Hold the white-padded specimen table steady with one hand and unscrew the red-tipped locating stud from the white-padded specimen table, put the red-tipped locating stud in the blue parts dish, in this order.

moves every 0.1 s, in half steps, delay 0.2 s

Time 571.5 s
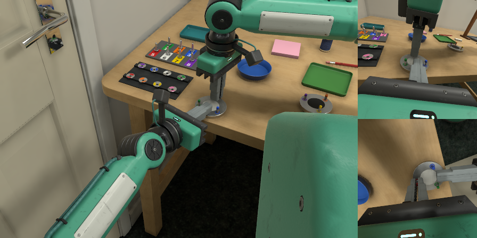C543 R522632411501600500453500412005e611577387 L515631401564514576576500435000e439630277

R500500498500386502500
R500500498500386500500
R500500498500386500500
R500500498500386502500
R500500498500386500500
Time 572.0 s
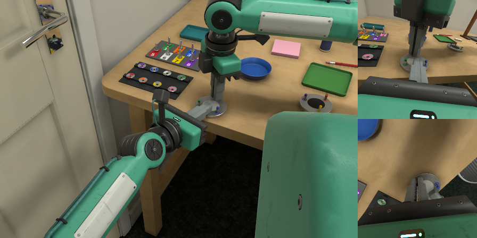C543 R522632411501600500552500415005e611578387 L515631401564514576576500435000e439630277

R500500498500386500500
R500500498500386500500
R500500498500386502500
R500500498500386502500
R500500498500392500500
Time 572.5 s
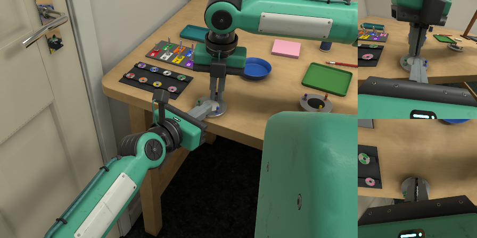C543 R522632411500600501600500502005e612579387 L515631401564514576576500435000e439630277

R500500498500432500500
R500500498500474500500
hold
hold
R502500498498546500510
